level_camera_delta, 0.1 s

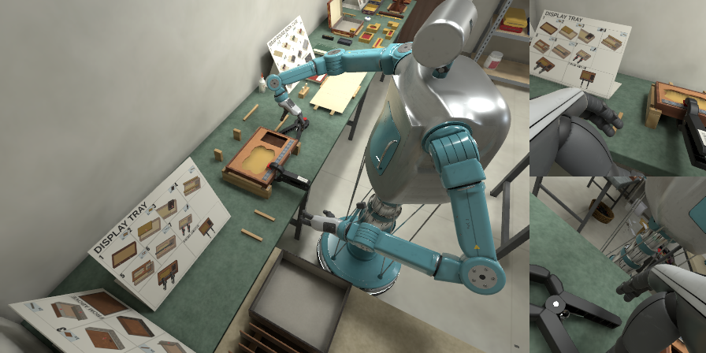R 138 933 1123, 0 100 0, 82 0 -57, 96, tips 15 -12 123, 24 106 124, 7 106 125. L 185 893 584, -11 61 79, 99 4 10, 61, tips 15 -9 124, 22 -85 126, 4 -85 126. Base. Camera 1011, 0 76 65, 100 -1 0

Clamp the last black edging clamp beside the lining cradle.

R502513501t500500500i500500500m500499500 L500500500500500500499t500500500i500499500m500500500 B500500500
